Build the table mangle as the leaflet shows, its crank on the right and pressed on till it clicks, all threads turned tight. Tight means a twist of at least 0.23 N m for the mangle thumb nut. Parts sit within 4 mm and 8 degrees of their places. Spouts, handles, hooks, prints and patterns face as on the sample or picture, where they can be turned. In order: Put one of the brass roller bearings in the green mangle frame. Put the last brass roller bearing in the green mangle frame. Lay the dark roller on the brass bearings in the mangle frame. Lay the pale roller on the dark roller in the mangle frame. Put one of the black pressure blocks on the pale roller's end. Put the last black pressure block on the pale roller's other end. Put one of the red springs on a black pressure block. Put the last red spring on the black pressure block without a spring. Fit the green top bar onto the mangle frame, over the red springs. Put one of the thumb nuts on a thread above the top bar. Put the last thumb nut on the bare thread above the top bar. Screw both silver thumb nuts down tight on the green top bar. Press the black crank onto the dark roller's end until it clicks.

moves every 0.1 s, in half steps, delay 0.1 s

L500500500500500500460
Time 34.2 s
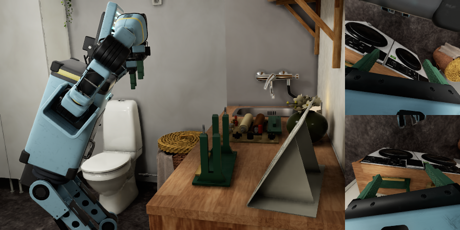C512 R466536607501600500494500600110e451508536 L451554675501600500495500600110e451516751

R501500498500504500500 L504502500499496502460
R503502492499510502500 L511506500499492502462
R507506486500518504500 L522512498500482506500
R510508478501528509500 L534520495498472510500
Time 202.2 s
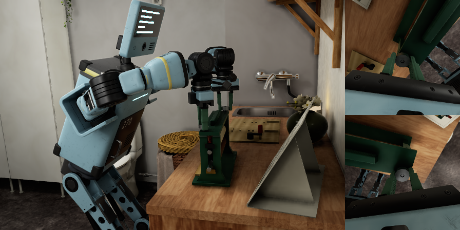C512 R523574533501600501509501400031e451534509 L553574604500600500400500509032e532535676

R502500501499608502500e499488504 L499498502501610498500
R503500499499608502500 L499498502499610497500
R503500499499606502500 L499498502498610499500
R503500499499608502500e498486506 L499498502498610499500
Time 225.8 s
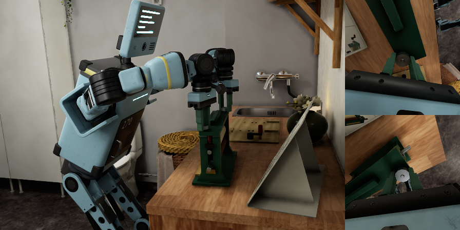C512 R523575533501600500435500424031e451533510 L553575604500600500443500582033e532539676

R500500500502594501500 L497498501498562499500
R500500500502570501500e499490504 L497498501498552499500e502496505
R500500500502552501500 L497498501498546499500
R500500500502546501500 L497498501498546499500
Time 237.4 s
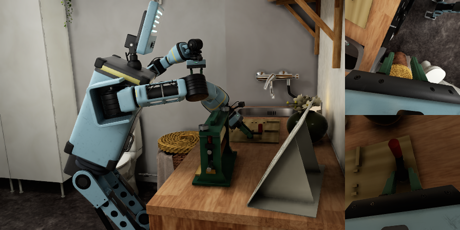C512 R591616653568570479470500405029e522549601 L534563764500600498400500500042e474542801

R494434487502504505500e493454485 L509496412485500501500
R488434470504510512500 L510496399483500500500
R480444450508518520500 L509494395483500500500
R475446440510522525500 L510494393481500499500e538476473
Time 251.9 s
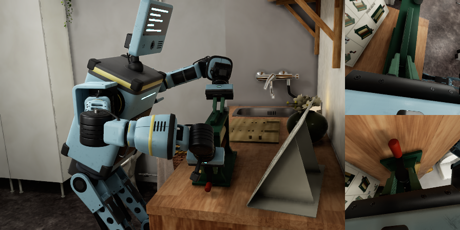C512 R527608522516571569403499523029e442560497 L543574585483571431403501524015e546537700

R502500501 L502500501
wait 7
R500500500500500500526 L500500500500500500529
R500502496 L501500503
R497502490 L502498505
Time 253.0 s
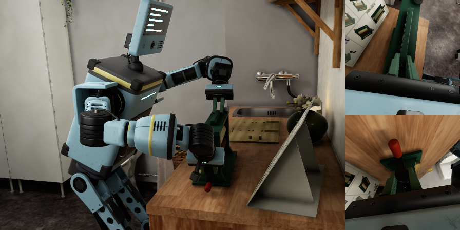C512 R527607522516571569403499523033e442560497 L543573585484571431403501524021e546537700

R495492483 L500486504
R494478476 L499470502
R492464465 L501454503
R490456458 L502444507
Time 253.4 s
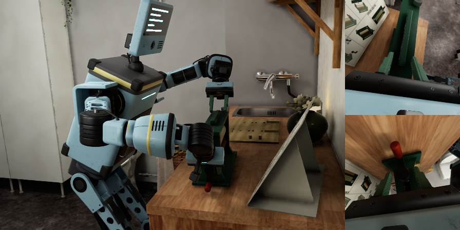C512 R526605519516571569403499523055e442560497 L543570586484571431403501524044e546536700

R488452453 L507440522
R487450448 L511444538
R488448446 L514446550
R487450448 L512452549
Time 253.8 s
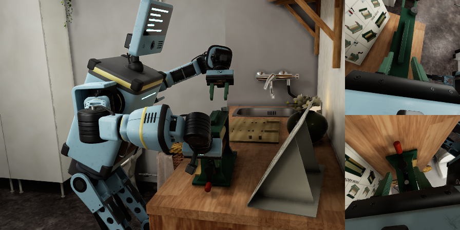C512 R523595508516571569403499524055e441557497 L545558591484571431403501524044e544532704

R489464460 L510464538
R494478476 L505480521
R498490489 L503492510
L501498503
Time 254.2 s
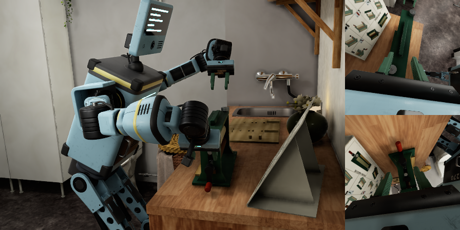C512 R521587500516571569403499523055e444555497 L547550599483571431403501524044e543530710

hold
hold
hold
hold
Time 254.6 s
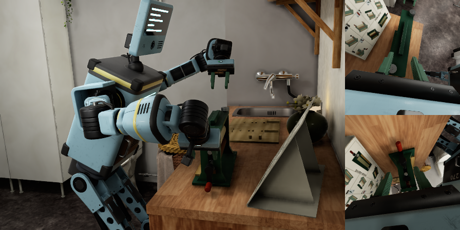C512 R521587499516571569403499523055e444555497 L547549599483571431403501524044e543530711

hold
hold
hold
hold
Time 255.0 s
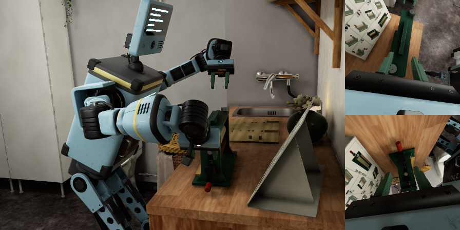C512 R521587499516571569403499523055e444555497 L547549599483571431403501524044e543530711

done
